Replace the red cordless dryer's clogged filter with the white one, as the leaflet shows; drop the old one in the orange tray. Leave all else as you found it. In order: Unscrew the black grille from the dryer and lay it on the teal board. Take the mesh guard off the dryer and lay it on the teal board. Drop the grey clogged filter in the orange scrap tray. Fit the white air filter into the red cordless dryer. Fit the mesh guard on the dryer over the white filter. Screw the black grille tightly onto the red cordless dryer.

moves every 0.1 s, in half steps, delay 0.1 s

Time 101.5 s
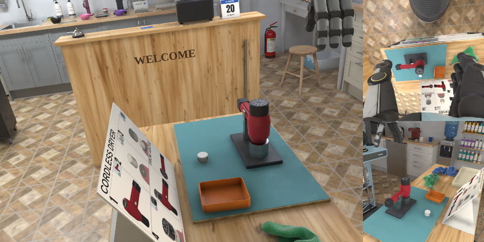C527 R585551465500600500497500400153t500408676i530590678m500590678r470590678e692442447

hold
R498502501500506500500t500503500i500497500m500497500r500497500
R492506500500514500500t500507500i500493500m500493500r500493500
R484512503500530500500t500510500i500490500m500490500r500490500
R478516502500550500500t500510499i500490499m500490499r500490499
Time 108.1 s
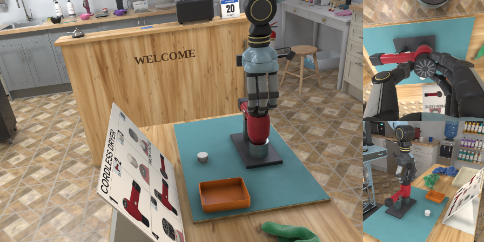C527 R546602471500600500507500400050t500466675i530523676m500540679r470527677e637462463

R496502499502406499500
R496502499502406499500
R498502499500406500500
R498502499500408500500
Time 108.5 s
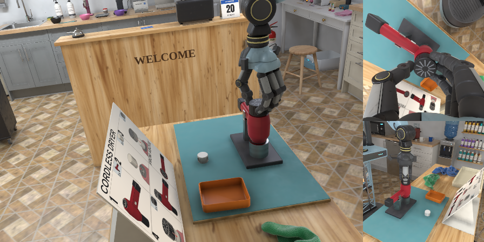C527 R545602471501600500570500428050t500467675i530523676m500540679r470527677e637464470

R498502499501424502500
R497500497501442502500
R499500496501450502500
R499502496500452500500
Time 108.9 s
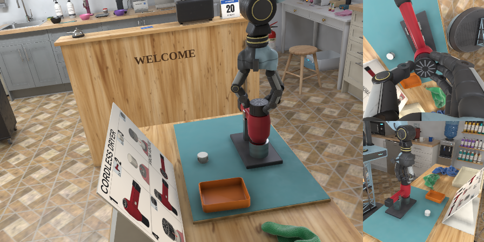C527 R545601471501600500597499477050t500467675i530523676m500540679r470527677e638465477

R499502498500456500500t500511497i500499500m500488498r500496499e505514546
R499502498500464500500t500499500i500499500m500499500r500499500e507524575
R500502500499470502500i500501500m500501500r500501500e510534591
R499502498499472502500e509540595
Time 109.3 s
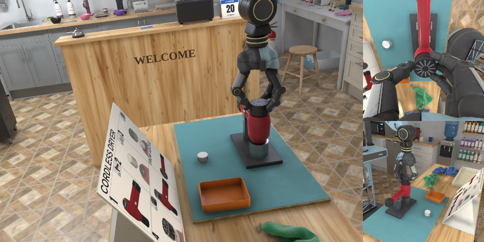C527 R545601470501600501600499509052t500466675i530523676m500541679r470528677e638468486

R499502498499480502500t500500499i500502500m500501500r500501500e506534571
Rt500499500i500502500r500502500
R499500498500498500500t500495500i500506500m500504500r500506500
Rt500490500i500517501m500508499r500514500
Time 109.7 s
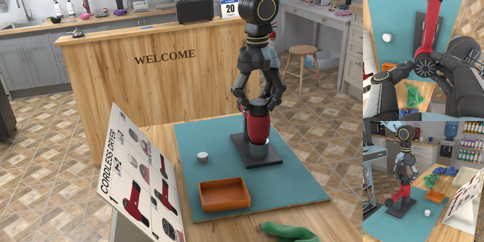C527 R544602471500600500597500523055t500464675i530525676m500542679r470529677e640474500

Rt500489501i500523502m500510500r500517501
Ri500521502m500506500r500511501
Ri500508501m500501500
R500500500500502500500i500499500m500498500
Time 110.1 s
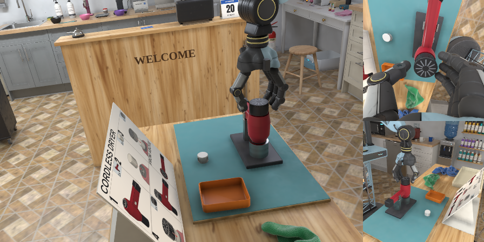C527 R544602470500600500597500523074t500455676i530546678m500551678r470545678e640474500

R500500500500510500500m500497500e500508513
R500500500500522500500m500497500e501510518
R501500502500544500500m500497500
R500500500500566500500m500497500
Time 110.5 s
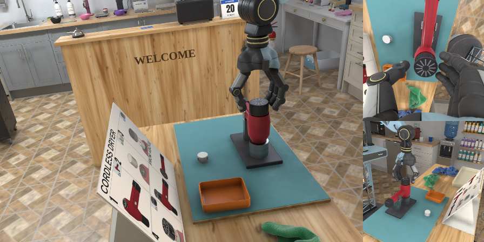C527 R544602470500600500599500516073t500453676i530546678m500549678r470545678e640475502

R499498498500584500500
R501500502500594500500
R501500504500598500500
R502500501500598500500
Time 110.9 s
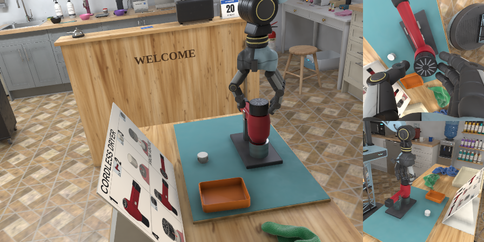C527 R544602471500600500591500460071t500453676i530546678m500547678r470545678e639471494

R502498499502598499500
R504500501502598499500
R502500501500598500500
R502500501500598500500
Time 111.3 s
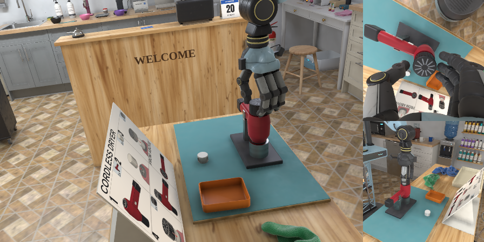C527 R545602471500600500542500409070t500453676i530546678m500546678r470545678e639467485

R504498501500598500500
R504498499502598499500e500488465
R504500499502596499500
R502502499500594500500
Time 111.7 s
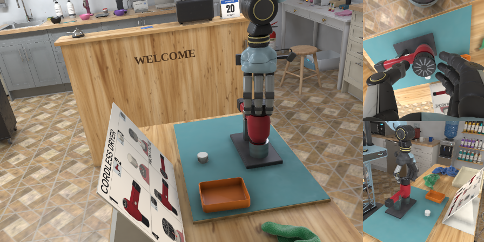C527 R545602471500600500480500402070t500453676i530546678m500546678r470545678e639465477

R501500498500594500500
R503498497502594499500
R501500498502594499500
R501500498500594500500
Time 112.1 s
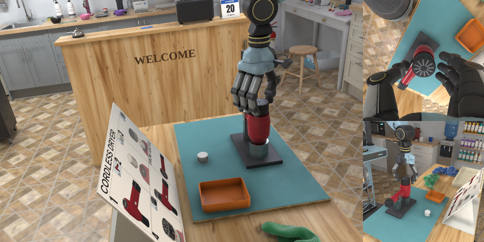C527 R546602471500600500416500445070t500453676i530546678m500546678r470545678e638463469

R501500498501594502500
R501498498501592502500
R499500498502592499500
R499500498500594500500
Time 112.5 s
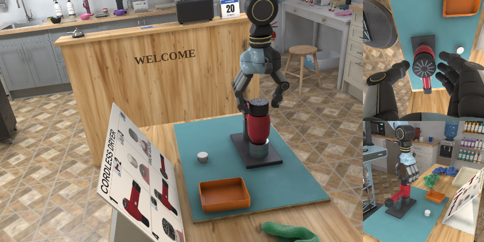C527 R546602470500600500401500511070t500453676i530546678m500546678r470545678e637462461

R499500498500594500500
R499498498500594500500
R498500499502594499500
R498502499502590499500t500502500i500497500m500497500r500497500
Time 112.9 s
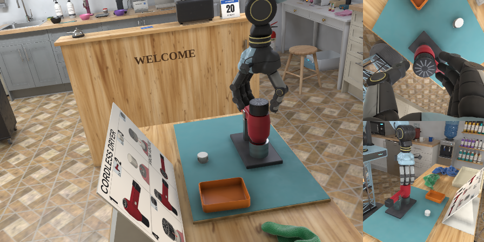C527 R546601470500600500424500565070t500453676i530546678m500546678r470545678e636462454

R498500499500584500500t500504499i500498500m500498499r500498500
R498498499501570502500t500501500i500499500m500499500r500499500
R498500501501548502500t500503500i500497500m500497500r500497500e499500490
R500500500500526500500t500506500i500494500m500494500r500494500
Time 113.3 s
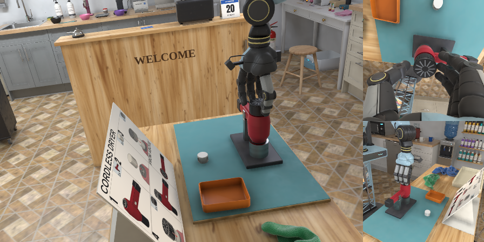C527 R545602469500600500484500599066t500455676i530544678m500544678r470544678e634463448

R501500502500512500500t500509500i500490500m500490500r500491500
Rt500511500i500489500m500500499r500489500
Rt500511500i500489500m500502500r500489500
Rt500506498i500499499m500494499r500499499
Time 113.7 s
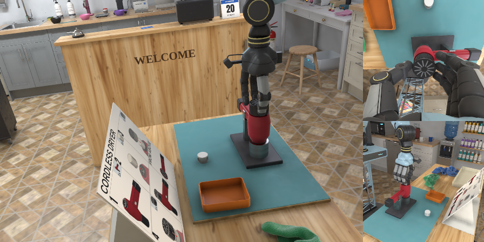C527 R545602470500600500497500600055t500462676i530535678m500540678r470535678e634463448

Rt500512496i500498498m500486498r500498498
R501500502500496500500t500518494i500495498m500482497r500495498
R500498500500486500500t500518494
R500498500500472500500t500521493i500492498m500479496r500491498
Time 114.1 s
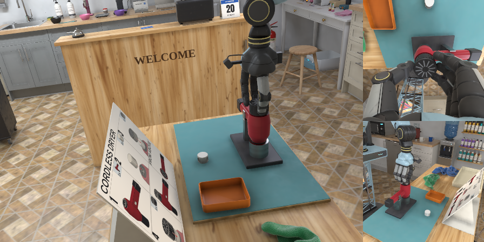C527 R545602469500600500496500600052t500466675i530530676m500541678r470530677e634463448

R501498502500448500500i500494499m500478496
R502498501499428498500t500521494m500477496
R502498501499414498500i500497500
R502498501498408501500
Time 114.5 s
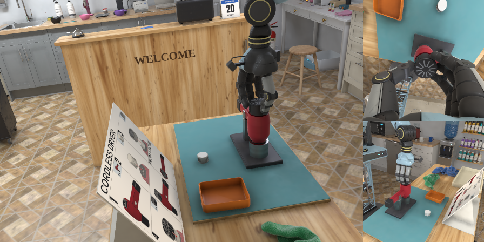C527 R545602469500600501462500592051t500467675i530525676m500541678r470529677e635462451

R503500503498406501500
R503500503499404498500
R501500504499404498500
R501500504499406498500
